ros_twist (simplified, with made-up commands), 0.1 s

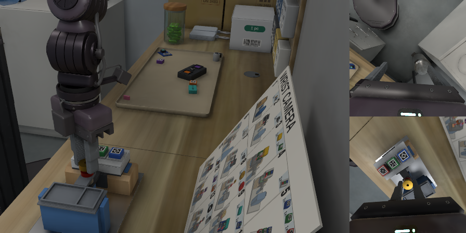R 3 -704 858, 0 0 -100, 34 -94 0, 26. L 410 422 975, 0 0 -100, 0 100 0, 110. Base. Camera -131 -1259 1251, 43 77 -47, 88 -48 3

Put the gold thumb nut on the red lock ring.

right_twist: {linear: {x: 0.005, y: 0.000, z: -0.003}, angular: {x: -0.01, y: 0.00, z: -0.96}}
right_gripper: {position: 0.017}
left_twist: {linear: {x: 0.000, y: 0.000, z: 0.000}, angular: {x: 0.00, y: 0.00, z: 0.00}}
left_gripper: {position: 0.110}
cmd_vel: {linear: {x: 0.000, y: 0.000}, angular: {z: 0.00}}
